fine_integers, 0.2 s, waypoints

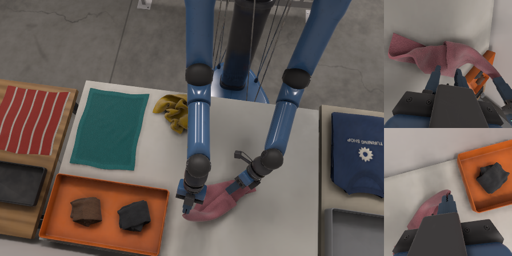R 793 -163 985, 56 -11 -82, -11 -99 6, 3. L 687 2 908, 43 -47 -77, 55 -54 64, 36. Base. Camera 833 -123 2039, -31 -6 -95, -14 99 -1
79318,-16297,98450,29139,-1299,9071,262,68657,220,90798,22895,9360,3056,3615,0,0,0

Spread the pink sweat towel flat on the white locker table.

79321,-16318,98443,29146,-1263,9074,0,69283,354,90096,21405,9799,2434,3615,2,1,2
